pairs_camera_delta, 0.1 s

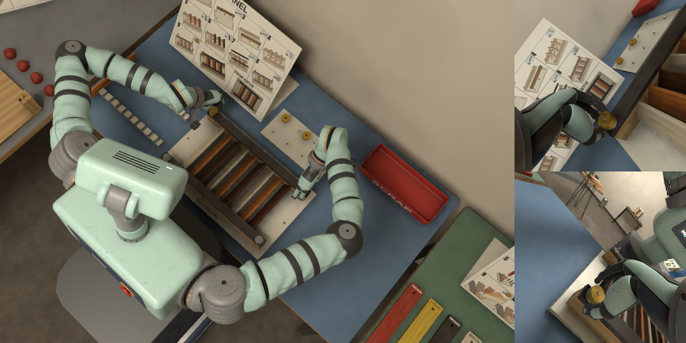R 139 52 1467, -5 32 95, -65 71 -27, 38, tips 12 14 105, 20 64 105, 6 65 105. L -136 -189 1534, -5 31 95, -81 54 -22, 8, tips 2 -32 100, 22 -55 105, 4 -49 104. Base. Camera 2305, 5 -32 -95

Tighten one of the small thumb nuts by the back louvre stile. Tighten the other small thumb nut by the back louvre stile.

R: position x=+0 y=+0 z=+0 rotation rx=+0.1 ry=-0.1 rz=+0.0 grip=+1 thumb thumb_x=+0 thumb_y=+0 thumb_z=+0 index index_x=+0 index_y=+0 index_z=+0 middle middle_x=+0 middle_y=+1 middle_z=+0 | L: position x=+1 y=+2 z=-1 rotation rx=-0.3 ry=+0.0 rz=+0.2 grip=-8 thumb thumb_x=+12 thumb_y=-19 thumb_z=-6 index index_x=-4 index_y=+16 index_z=-6 middle middle_x=+0 middle_y=+9 middle_z=-4 | base forward=+0 left=+0 turn_left=+0.0
